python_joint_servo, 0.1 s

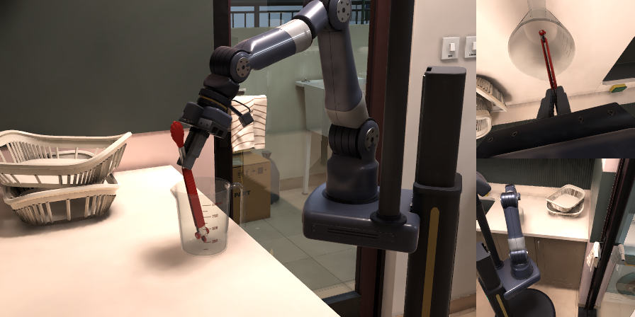R joints -65 26 76 -5 45 8, 323 525 206, 27 45 -85, -86 51 0, 9. Torso joints 521. Camera -166 1475 520, 35 -89 -28, -93 -36 -1
arm.servo_j([-1.133, 0.460, 1.326, -0.081, 0.793, 0.141])
arm.gripper.move(0.009)
torso.move(0.521)

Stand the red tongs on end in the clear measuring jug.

arm.servo_j([-1.132, 0.474, 1.337, -0.083, 0.770, 0.141])
arm.gripper.move(0.005)
